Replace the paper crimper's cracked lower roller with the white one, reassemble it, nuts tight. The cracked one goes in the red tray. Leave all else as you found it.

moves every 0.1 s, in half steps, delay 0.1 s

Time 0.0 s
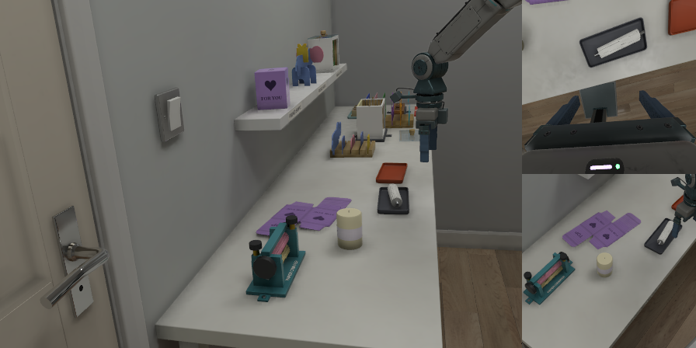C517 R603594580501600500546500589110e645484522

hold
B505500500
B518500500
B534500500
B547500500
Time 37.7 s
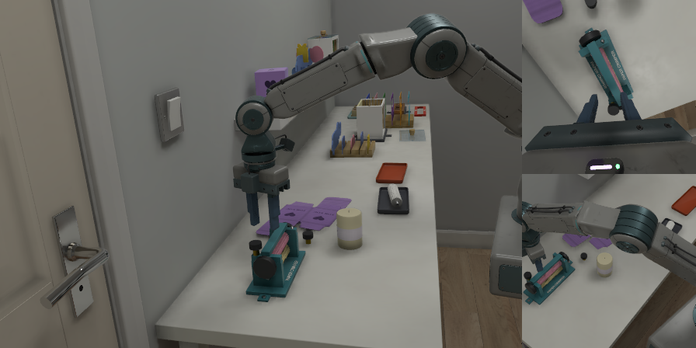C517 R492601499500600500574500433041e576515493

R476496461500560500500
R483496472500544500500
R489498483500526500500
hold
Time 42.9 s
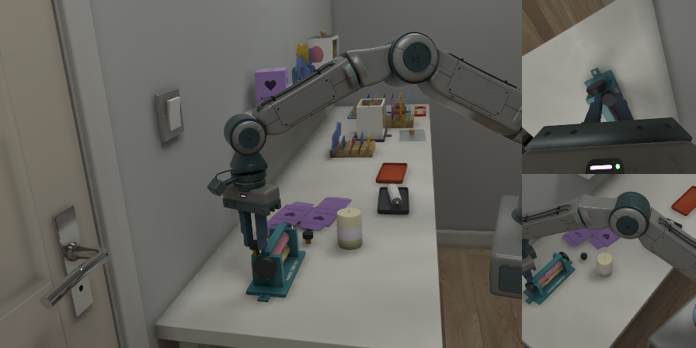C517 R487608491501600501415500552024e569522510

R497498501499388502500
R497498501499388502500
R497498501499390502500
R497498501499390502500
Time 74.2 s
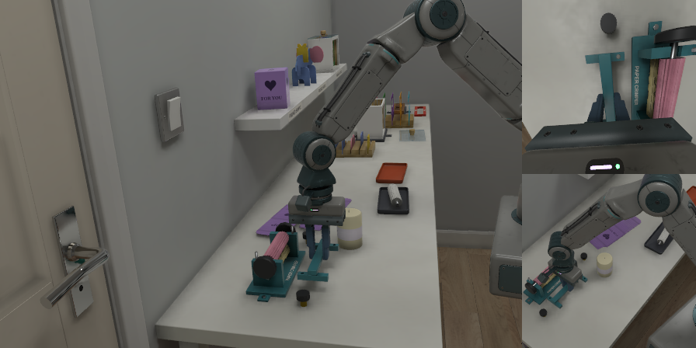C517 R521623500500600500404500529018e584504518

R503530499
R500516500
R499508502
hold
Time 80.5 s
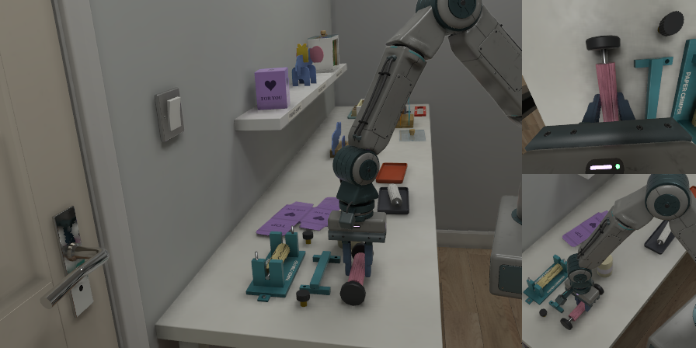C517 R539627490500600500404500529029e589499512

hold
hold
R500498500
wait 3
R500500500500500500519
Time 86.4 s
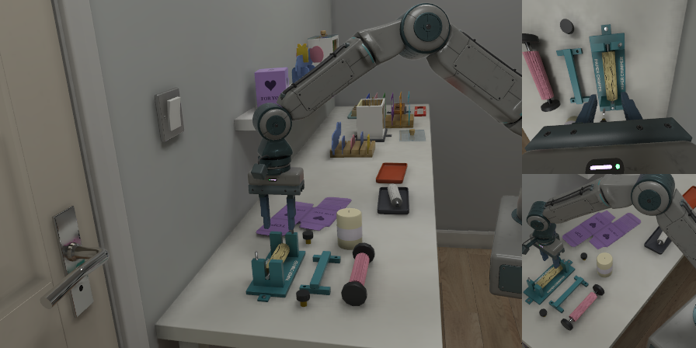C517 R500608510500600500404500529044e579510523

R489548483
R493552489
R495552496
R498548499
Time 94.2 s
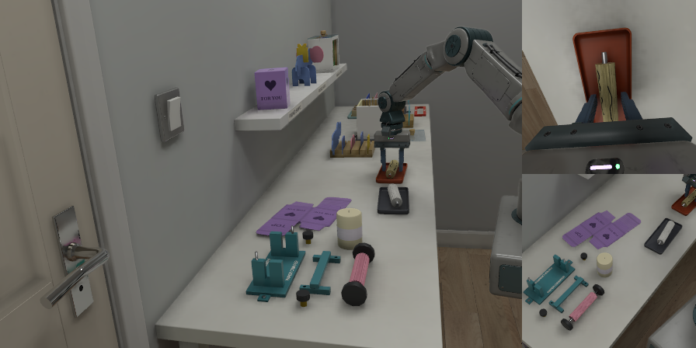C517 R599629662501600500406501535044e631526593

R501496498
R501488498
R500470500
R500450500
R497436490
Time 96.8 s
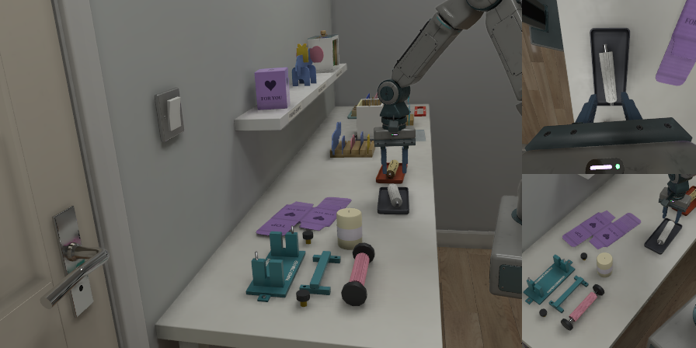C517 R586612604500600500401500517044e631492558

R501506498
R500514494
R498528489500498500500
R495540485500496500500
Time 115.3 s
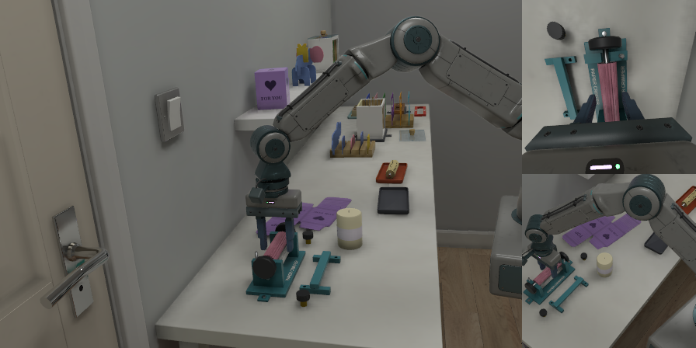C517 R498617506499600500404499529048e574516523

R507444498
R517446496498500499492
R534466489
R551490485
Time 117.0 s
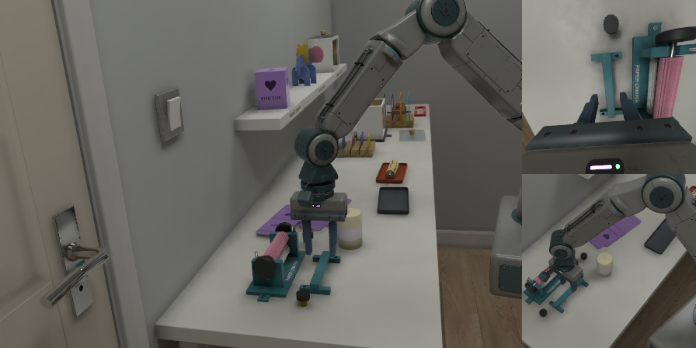C517 R521619500500600499404500529040e586503521

R503530503
R503534503
R504534501
R502526501
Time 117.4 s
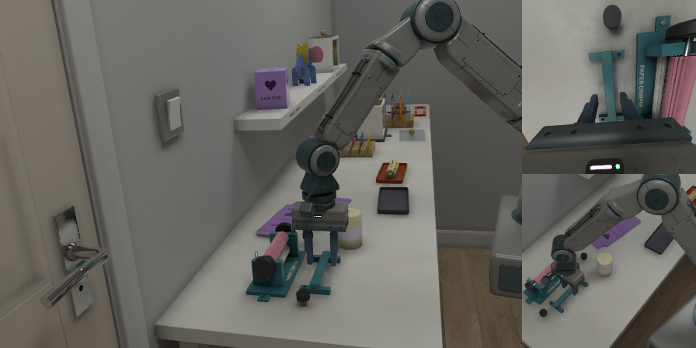C517 R522626500500600499404500529040e583505521

R500514500
hold
hold
R500500500500500500460
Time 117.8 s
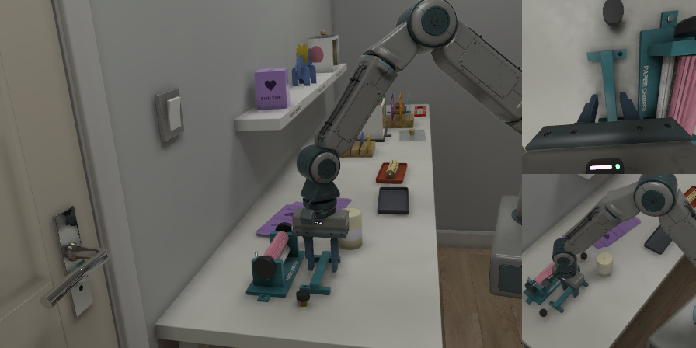C517 R522628500500600499404500529040e581507521

hold
hold
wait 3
R500492500
R500480500
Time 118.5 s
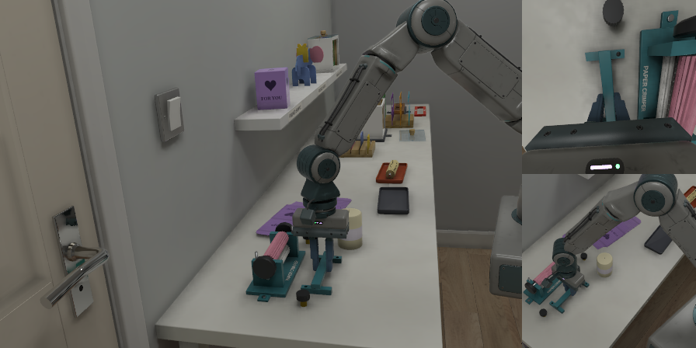C517 R522628500500600499404500529018e581507521

R497458501
R495436502
R486418503
R476412508
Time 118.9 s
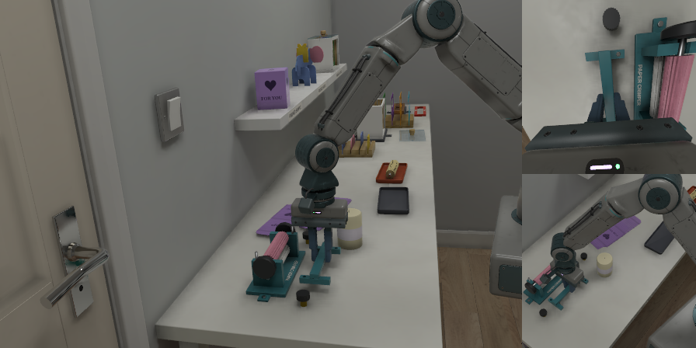C517 R521621500500600499404500529018e585504521

R455420511
R435436519
R421464522
R417486522
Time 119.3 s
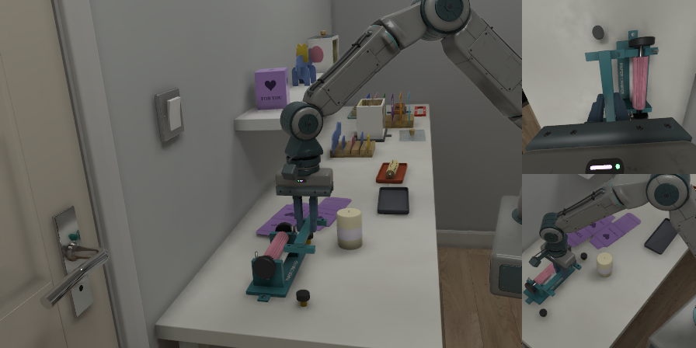C517 R513605503500600499404500529018e587502522

R434504518
R455510513502500501500
R478512507
R491510501
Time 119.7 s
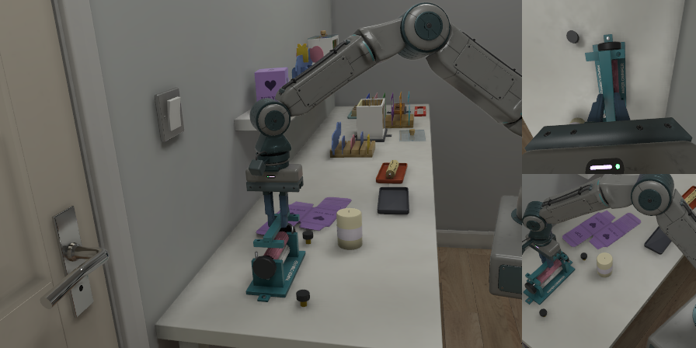C517 R499604506500600500404500529018e578511523

hold
R503502499
R503500499
hold
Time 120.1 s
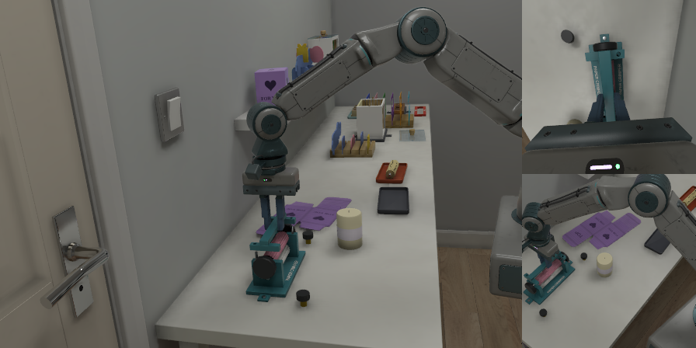C517 R498606506500600500404500529018e577512523

hold
R502500501
R503502503
R502506505
R502508505
R501510503
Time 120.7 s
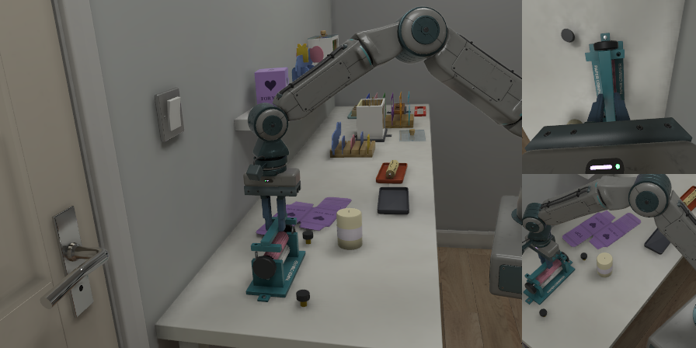C517 R498606507500600500404500529018e577512523

R500510500
R500510500
R501512498
R503510499
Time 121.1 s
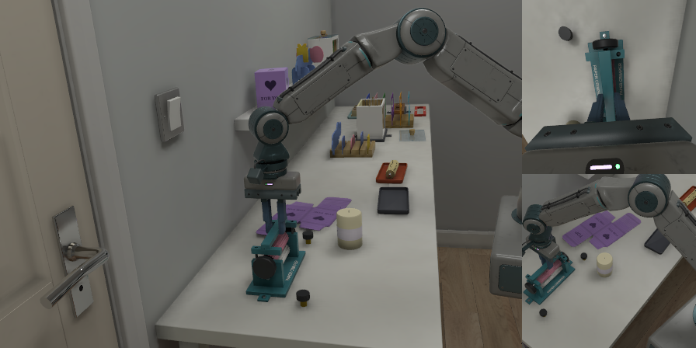C517 R498608507500600500404500529018e577512523

R502508501
R502510501
R503510499
R501510498
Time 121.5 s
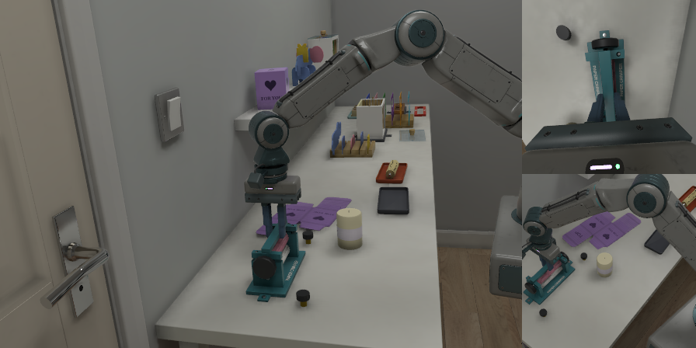C517 R498611507500600500404500529018e576513523

R503510499
R502512501
R502512501
R500498500500500500500
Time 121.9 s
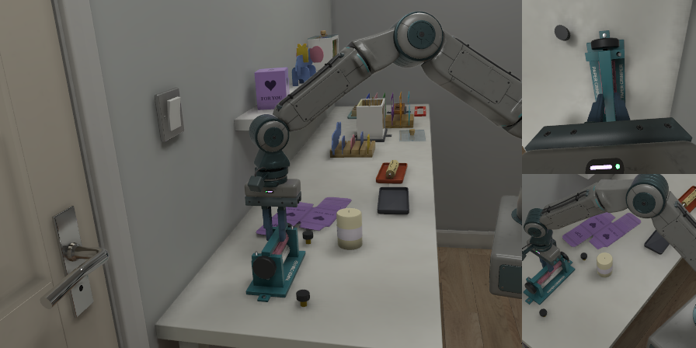C517 R498612507500600500404500529018e576514524

hold
hold
R502500501
hold
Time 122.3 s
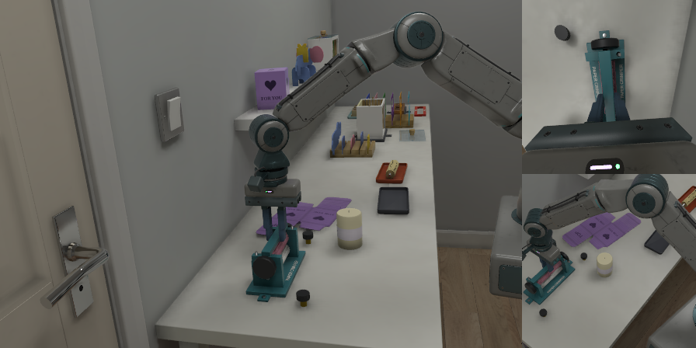C517 R498612507500600500404500529018e576514524

hold
R502500501500500500522
hold
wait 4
R500498500
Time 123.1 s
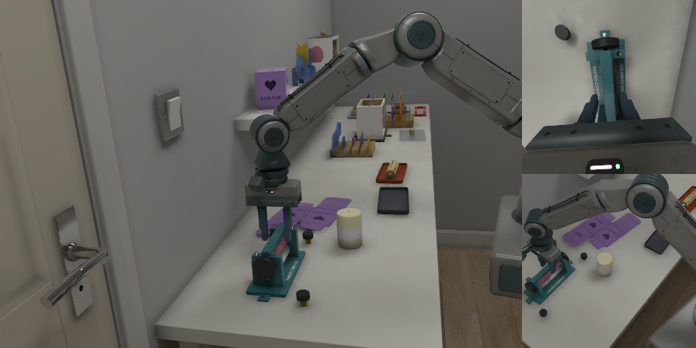C517 R498612507500600500404500529040e576514524

R500490500
R500478500
R500458500
R501442503500498500500
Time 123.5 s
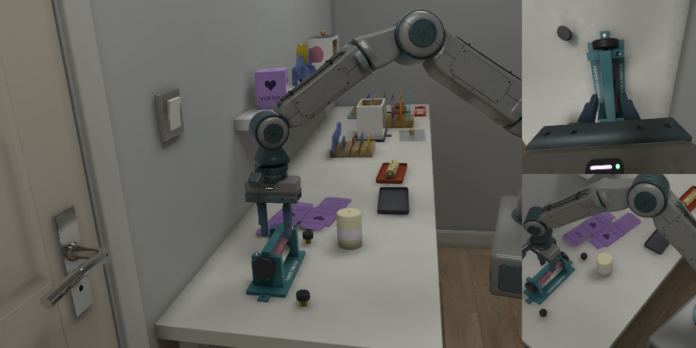C517 R498609507500600500404500529040e576513524

R508440514500490500500
R517450530501480498500
R530474552501466498500
R541500568500454500500
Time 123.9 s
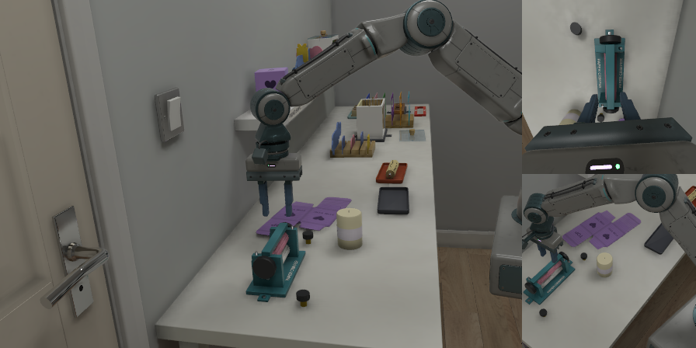C517 R501598511500600500402500519040e581508525

R548522584500444500500
R549532591500438500500
R548544588500436500500
R545552579502436501500
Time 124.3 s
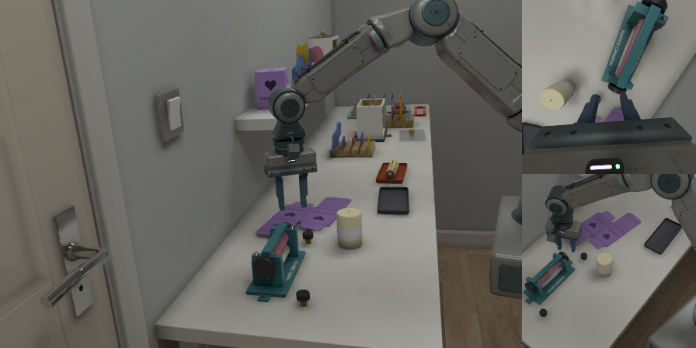C517 R510603528500600500402500479040e588504536

R535558560502442501500
R524558543500450500500
R516546527501464498500
R507532515501478498500
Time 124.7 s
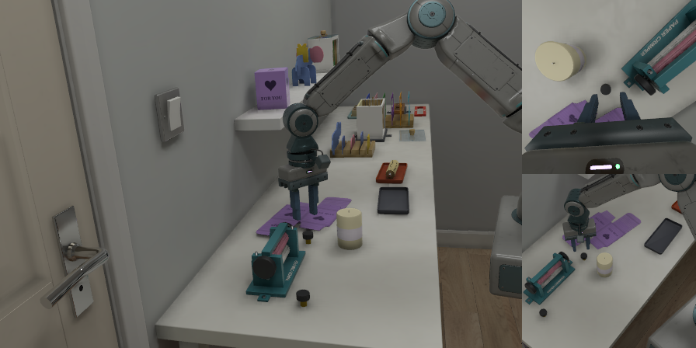C517 R517614540500600500418500443040e591506546

R503516503500490500500
hold
hold
hold
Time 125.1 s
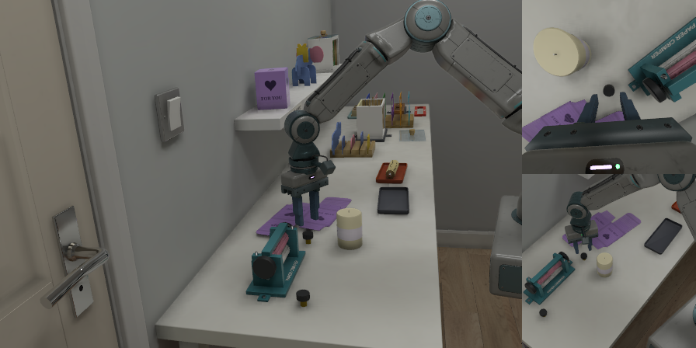C517 R518617541500600500422500437040e590508548

hold
R500506500500498500500
R499514502500496500500
R499524502500492500500
R499532502500488500500
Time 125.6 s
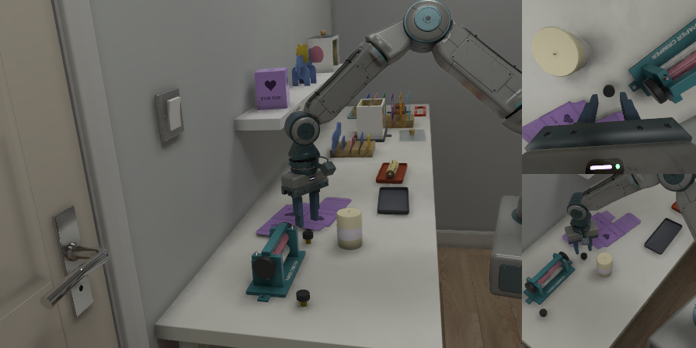C517 R518619541500600500423500436040e589509549

R500534500500486500500
R500532500500486500500
R500524500500490500500
R500514500500494500500
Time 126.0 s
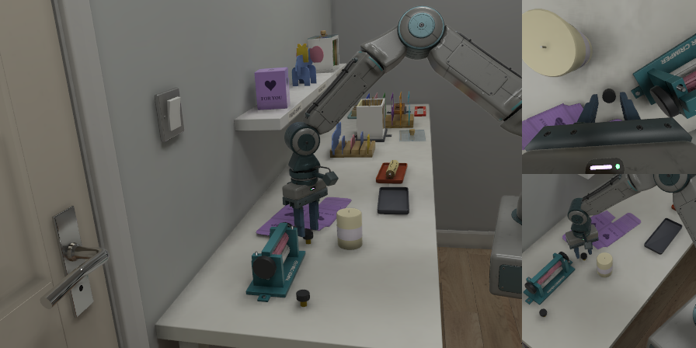C517 R518625541500600500429500430040e587513550

R500506500500496500500
R500502500
hold
R502500501500500500460
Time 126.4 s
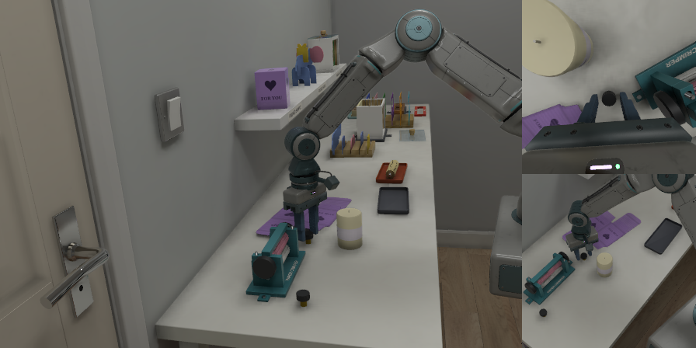C517 R517627541500600500431500427040e586514551

hold
hold
hold
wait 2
R500492500500496500500
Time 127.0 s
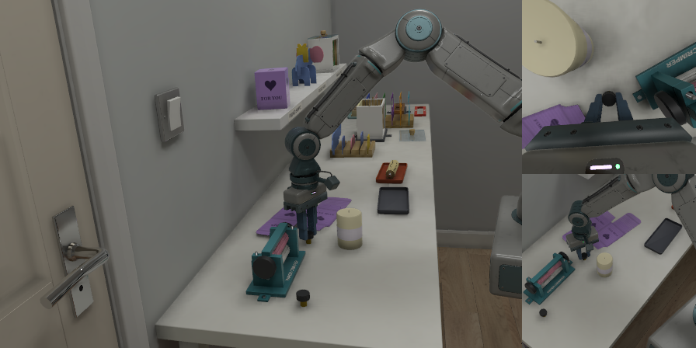C517 R518627541500600500431500427024e586514551

R500480500500490500500
R499460497500480500500
R496444494500472500500
R493426485500464500500
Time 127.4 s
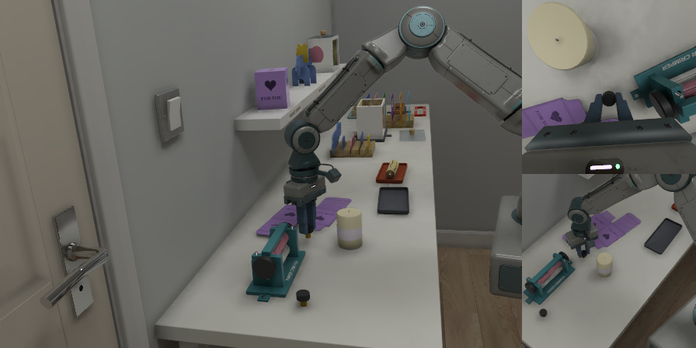C517 R518622541500600500439500421024e588512551

R489416472500458500500
R479420454500454500500
R469434439500454500500
R466462432500460500500
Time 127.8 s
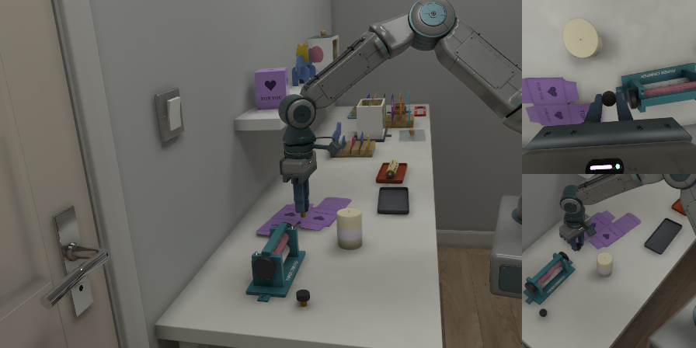C517 R514606534500600500465500406024e592507550

R468484432500466500500
R475504448500476500500
R482512468500484500500
R493514485
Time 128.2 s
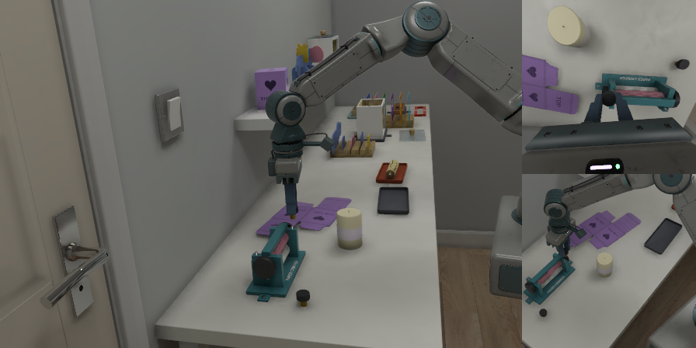C517 R508603522500600500487500401024e587510545

R498510495
hold
hold
hold
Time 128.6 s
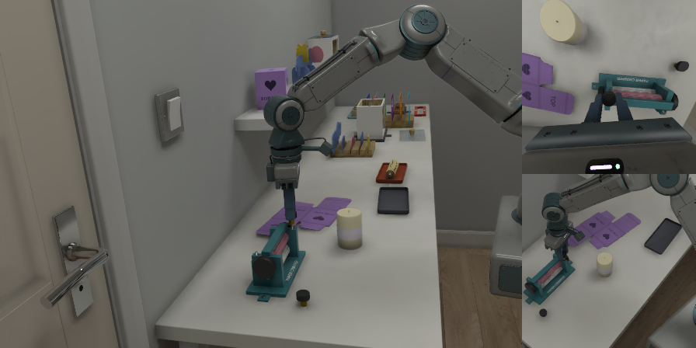C517 R507605520500600500488500401024e585511545

R500500500
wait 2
R500502500
R502504501
R502506501
R500508500
R500510500
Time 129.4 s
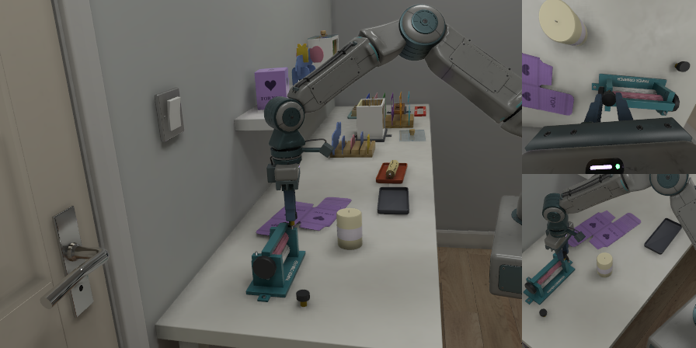C517 R507605520500600500488500401024e585512545

R500512500
R500512500
R500514500
R500500500
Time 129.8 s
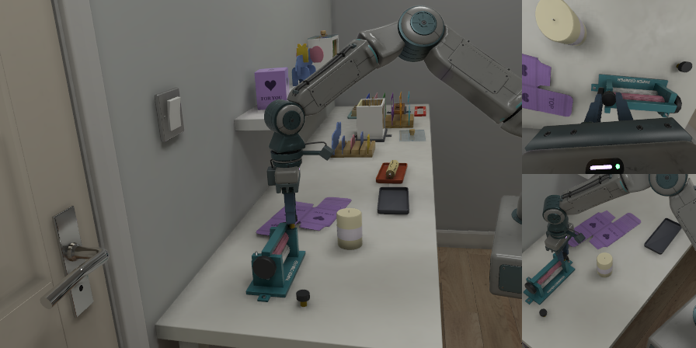C517 R507607520500600500488500401024e584512545

hold
hold
hold
hold
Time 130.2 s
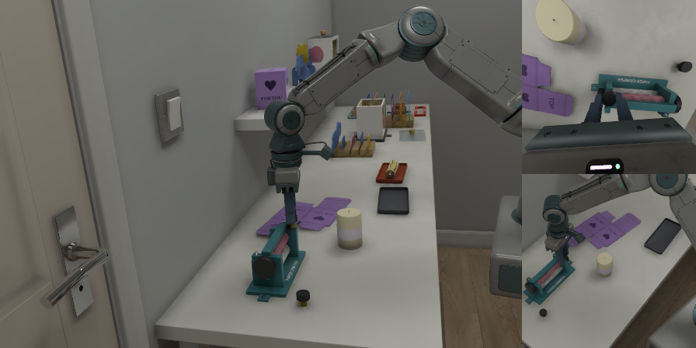C517 R507607520500600500488500401024e584512545

hold
R500500500500502500500
R500502500499514502500
R500502500499530502500
R500504500500548500500
R500504500500564500500
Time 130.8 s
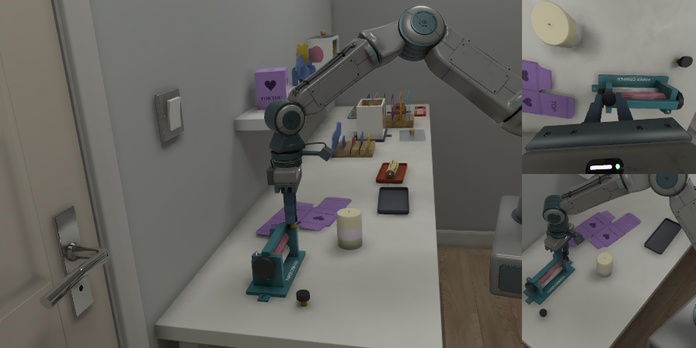C517 R507607520500600500478500402024e584512544

R500504500499584502500
R500504500499602502500
R500504500499612502500
R500502500499614502500
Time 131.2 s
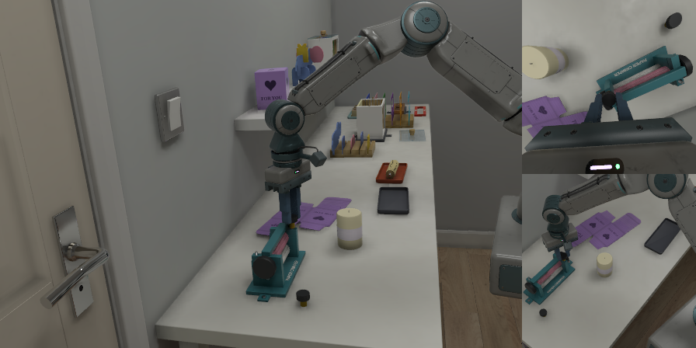C517 R508607520500600500430500429024e584509539

R498502499499614502500
R498502499499614502500
R498502499499612502500
R498502499499612502500
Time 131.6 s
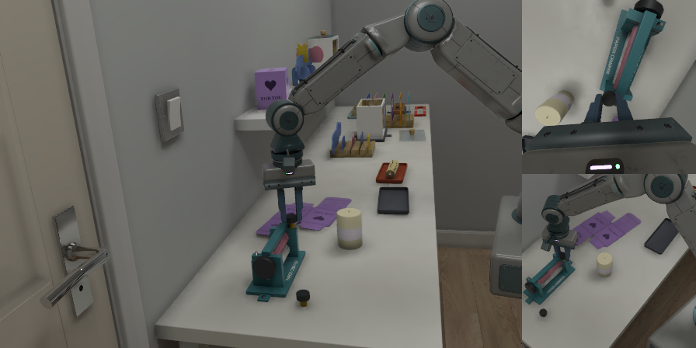C517 R508607521500600500400500502024e584507532

R498502499499612502500
R498502499499612502500
R498502499499612502500
R498502499499614502500
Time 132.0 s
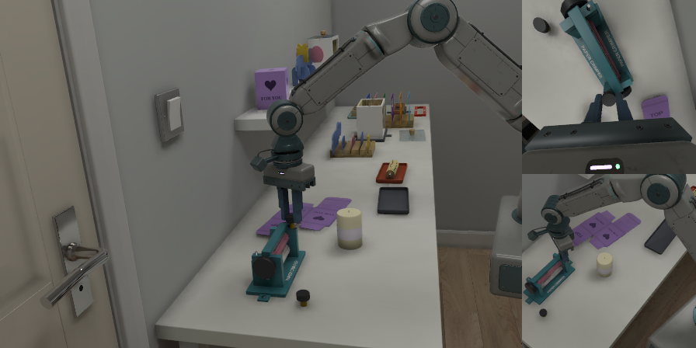C517 R508607521501600500431500573024e584505525

R498502499499612502500
R498502499499612502500
R498502499499612502500
R498502499499612502500
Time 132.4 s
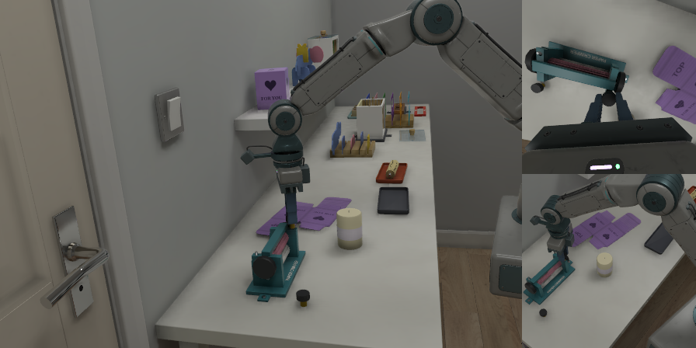C517 R508607520501600500504500600024e584504519

R498502499499612502500
R498502499499612502500
R498502499499612502500
R498502499499612502500
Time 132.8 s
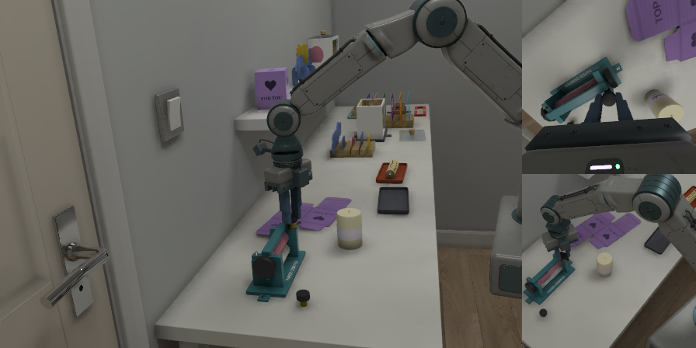C517 R508607520501600500575500567024e583504512

R498502499499612502500
R498502499499614502500
R498502499499614502500
R498502499499612502500
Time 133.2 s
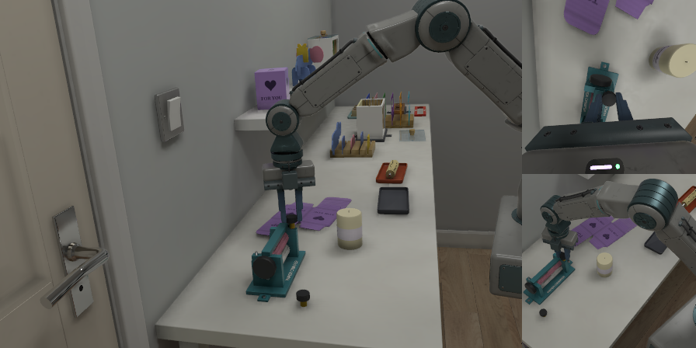C517 R508607520501600500600499492024e583505505

R498502499499612502500
R500502500499612502500
R500502500499612502500
R500502500499608502500
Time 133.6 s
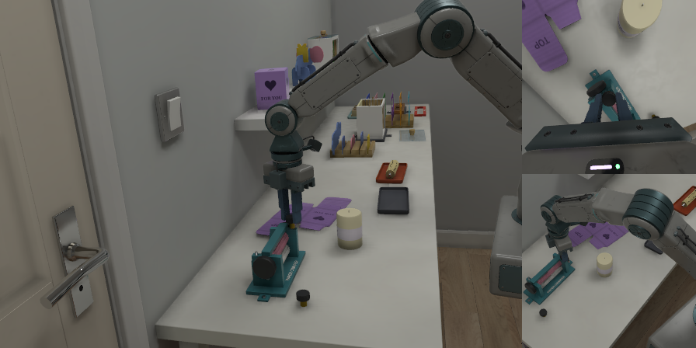C517 R508607521500600500564500423024e582507499

R500502500499590502500
R501502498500566500511
hold
R500502500499500502500
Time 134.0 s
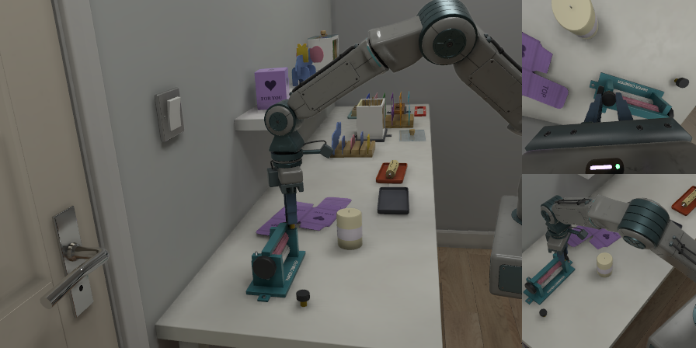C517 R508607520501600500505500400035e581509493

R499498502499472502500
R499498502500450500500
R500500500500422500500
R500502500500398500500
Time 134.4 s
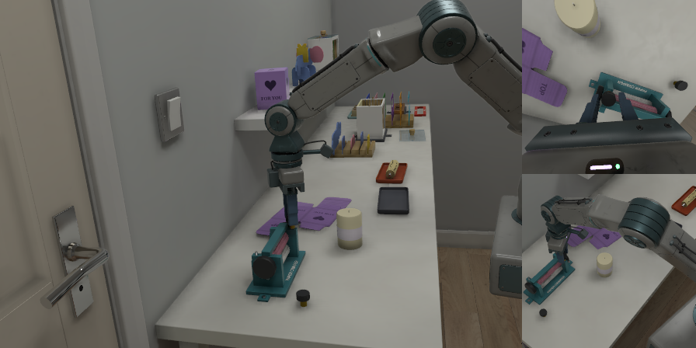C517 R507607520500600500519500402035e582509495

R501500503502388501500
R500498500502386501500
R500498500500386500500
R500500500500386500500
